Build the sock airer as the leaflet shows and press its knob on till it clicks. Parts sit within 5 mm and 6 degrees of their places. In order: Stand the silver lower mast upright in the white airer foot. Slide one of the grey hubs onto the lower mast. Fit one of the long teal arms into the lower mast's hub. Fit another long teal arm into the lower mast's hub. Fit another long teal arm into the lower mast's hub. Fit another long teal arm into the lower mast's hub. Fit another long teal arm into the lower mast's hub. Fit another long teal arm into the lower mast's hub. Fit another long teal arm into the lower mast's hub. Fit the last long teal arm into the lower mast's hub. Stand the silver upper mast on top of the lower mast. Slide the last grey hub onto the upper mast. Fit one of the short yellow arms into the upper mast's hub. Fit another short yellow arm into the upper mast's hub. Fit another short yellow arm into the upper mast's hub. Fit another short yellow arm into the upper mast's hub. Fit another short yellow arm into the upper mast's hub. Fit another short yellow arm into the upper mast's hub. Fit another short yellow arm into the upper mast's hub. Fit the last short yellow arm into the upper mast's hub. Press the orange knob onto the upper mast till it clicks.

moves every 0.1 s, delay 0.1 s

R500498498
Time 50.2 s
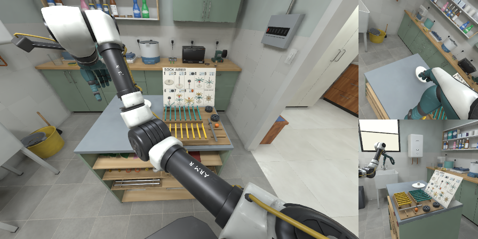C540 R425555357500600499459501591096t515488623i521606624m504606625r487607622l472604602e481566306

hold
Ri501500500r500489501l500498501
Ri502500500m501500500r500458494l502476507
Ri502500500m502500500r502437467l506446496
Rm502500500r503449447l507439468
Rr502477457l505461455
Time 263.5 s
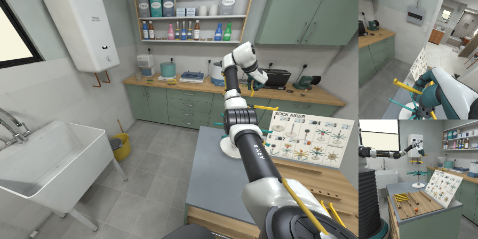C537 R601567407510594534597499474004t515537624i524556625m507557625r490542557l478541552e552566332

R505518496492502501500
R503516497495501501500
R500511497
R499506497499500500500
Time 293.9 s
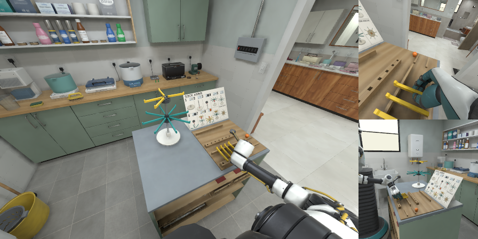C537 R595661379484591537592500540004t515537624i524555626m506556625r491540563l479539556e603602273

R495474502500499499500r500500497l500500498
R490473506r500500497l500500498
R480471512500497499500
R470467517501495499500
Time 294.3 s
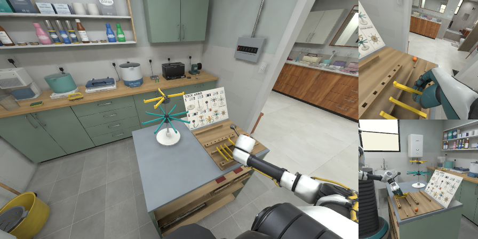C537 R593650381484591537591499541004t515536624i524555626m506556625r491540559l479540554e606595278

R464466518501494499500r499501499l500501499
R461464518501493500500
R460465517502493500500
R460465517502493501500r500501499l500501499
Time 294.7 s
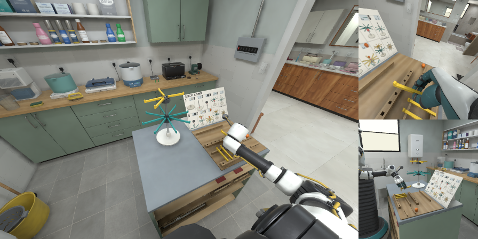C537 R580638387481591537587498549004t515536624i524555626m506556625r490541558l479540553e598604282

R459464516502493501500
R460464515502492501500
R459464514502492501500r500501499
R460464513502493501500
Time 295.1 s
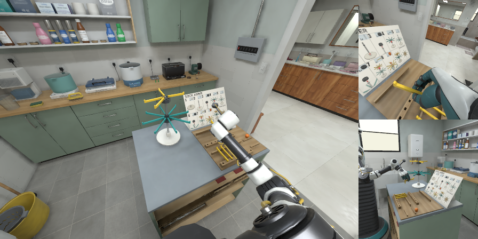C537 R561621395476590537581498559004t515536624i524555626m506556625r490542557l478541552e576616296

R459463513501493502500
R460463513501493502500
R460463512501493501500
R460463511501492501500
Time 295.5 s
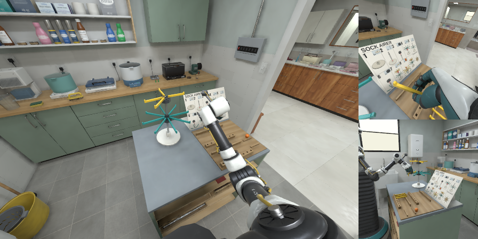C537 R546608401470588536575499566004t515536624i524555626m506556625r490542557l478541552e559616305

R460463510501492501500
R460463510502493501500
R459463510501493501500
R458464510501493501500
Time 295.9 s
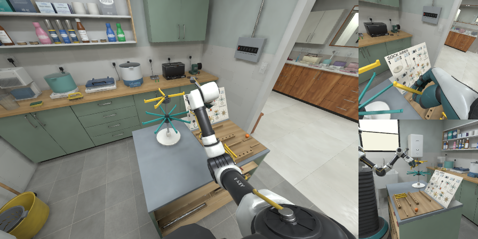C537 R527591406464587533566498575004t515536624i524555626m506556625r490542557l478541552e534606318

R456465511501493500500
R455468511500493500500
R454471512500493499500
R452476513500493499500
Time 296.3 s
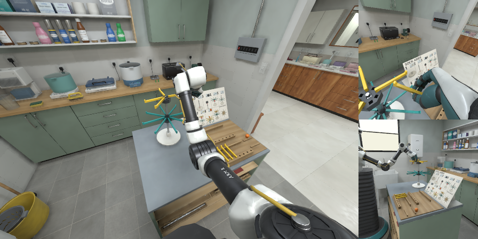C537 R508577412461588529558499582004t515536624i524555626m506556625r490542557l478541552e517592323

R450480513500493499500
R449484513500492498500
R449489514500492498500
R451495514500493498500
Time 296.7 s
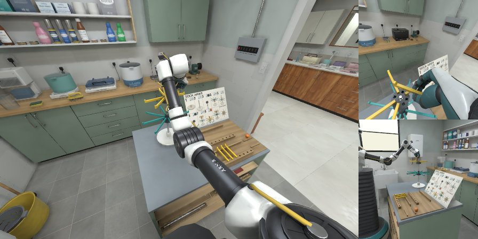C537 R489570418461589524549498587004t515536624i524555626m506556625r490542557l478541552e507581324

R457502512501493498500
R465508510501494498500
R474512509500495498500
R483512506500497499500
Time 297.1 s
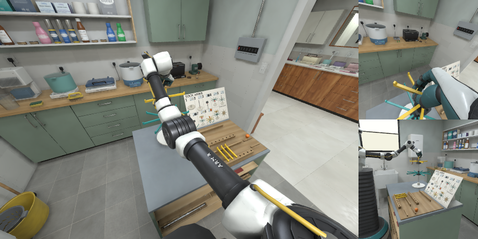C537 R471571424462590519539497592004t515536624i524555626m506556625r490542557l478541552e499568323

R492510502500498500500
R498507500
hold
R500500498
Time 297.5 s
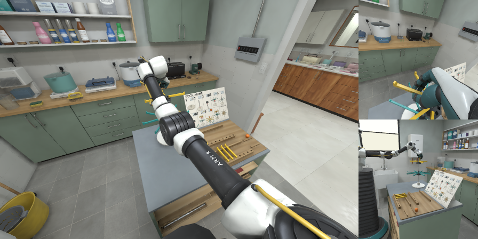C537 R466576426462591517536497593004t515536624i524555626m506556625r490542557l478541552e498565323

hold
hold
hold
hold
R500498496
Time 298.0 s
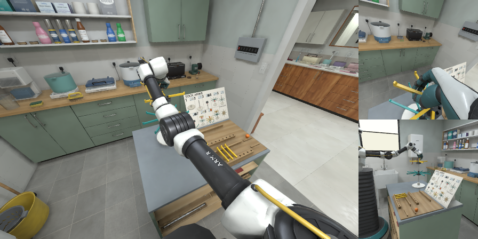C537 R466576426462591518536497593004t515536624i524555626m506556625r490542557l478541552e498566323

R501498496
hold
R500498498
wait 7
R500499498500501501500
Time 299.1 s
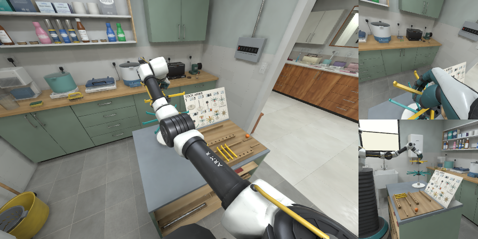C537 R467577425462591518536497593004t515536624i524555626m506556625r490542557l478541552e498567323

R500500499499501503500
R500501499
R500502498500500501500
R500503498
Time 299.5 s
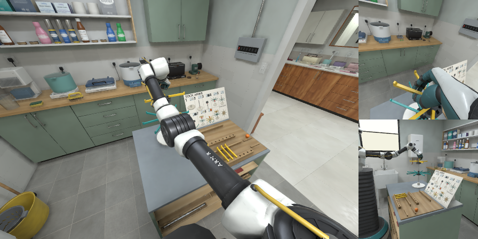C537 R467577426460590517537499593004t515536624i524555626m506556625r490542557l478541552e499567323

R499503498
R499503498t502509497m500497499
R499504497
R500504498
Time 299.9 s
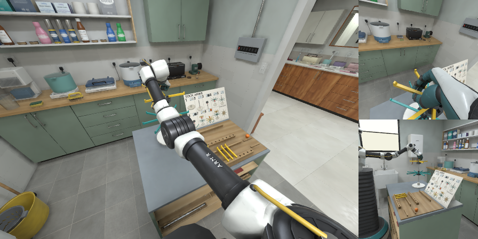C537 R467580426459590517537499593004t515537624i524555626m507556625r490542557l478541552e499569323

R500504498
R500504498
R500503498
R500496498
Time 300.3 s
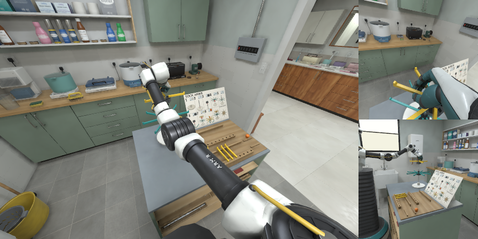C537 R467582426460590517537499593004t515537624i524555626m507556625r490542557l478541552e499571323

hold
hold
hold
R499498498
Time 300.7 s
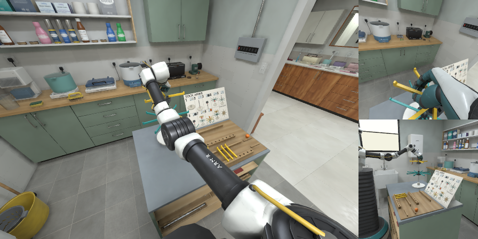C537 R467581426459590517537499593004t515537624i524555626m507556625r490542557l478541552e499571323

hold
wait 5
R500499498
R499501497501499499500
R499502497502498498500
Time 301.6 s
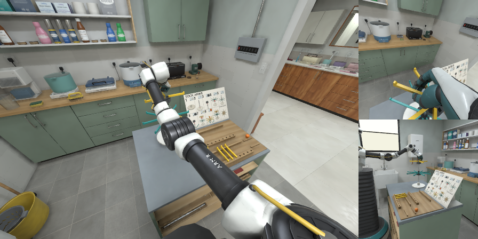C537 R467582426460590517537498593004t515537624i524555626m507556625r490542557l478541552e499571323

R499502497501498498500
R500502498
R500502498
R500502498
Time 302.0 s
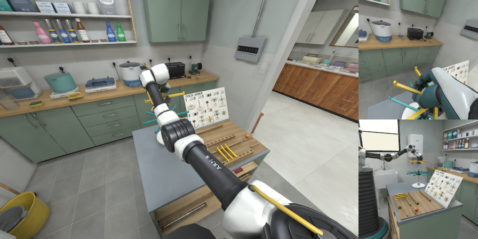C537 R467583425461591517535497594004t515537624i524555626m507556625r490542557l478541552e499572322

hold
hold
hold
R499498498t501505499i499497499m500498499
R499499498t500501500i500499500m500499500
